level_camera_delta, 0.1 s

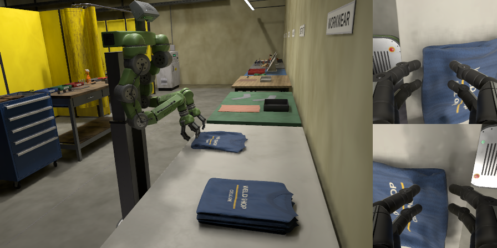R 11 579 1698, 30 95 -8, -92 31 25, 45, tips 19 -30 146, 18 30 146, -18 30 146, -18 -30 146. L 60 579 1878, 30 95 -8, 92 -31 -25, 44, tips 19 30 147, 18 -30 146, -18 -30 146, -18 30 146. Base. Camera 1448, -1 28 96, 100 5 0

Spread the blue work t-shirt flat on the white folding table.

R501497500500500500499t500499500i500500500m500500500r500499500 L502497500500500500499t500500500i500500500m500499500r500500500 B500500500
